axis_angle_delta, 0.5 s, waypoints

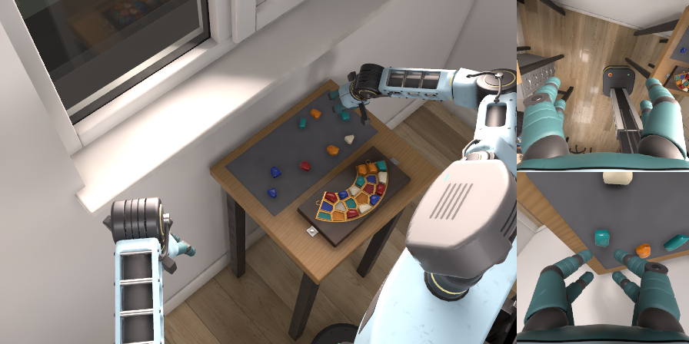R 474 -533 53, 32 -24 -92, 60 80 0, 28, tips 18 -22 131, 19 22 131, -19 22 131, -19 -22 131. L 457 219 390, 0 0 -100, 0 -100 0, 112, tips 19 66 131, 19 -66 131, -19 -66 131, -19 66 131. Base. Camera 131 406 1366, 27 -41 -87, -81 -58 2

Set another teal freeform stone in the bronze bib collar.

right position: 0.0 0.0 -3.0; rotation: -0.67 0.03 -0.75 0.4; gripper: 2.8; thumb: 0.0 0.1 0.0; index: 0.0 -0.1 0.0; middle: 0.0 0.0 0.0; ring: 0.0 0.0 0.0
left position: 0.0 0.0 0.0; rotation: -0.87 0.49 -0.03 0.1
base: 0.0 0.0 0.0
